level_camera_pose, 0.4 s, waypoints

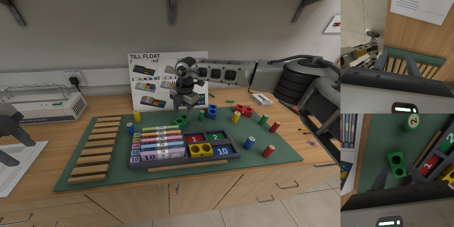R 53 359 416, 0 100 0, 72 0 -69, 58. L -399 289 183, 0 100 0, -12 0 99, 48. Base. Camera 435, 0 65 76, 100 0 0
R513590354500600500572500431058 L400572296500600500488500599048 B500500500

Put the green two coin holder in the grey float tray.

R514597354500600500572500431058
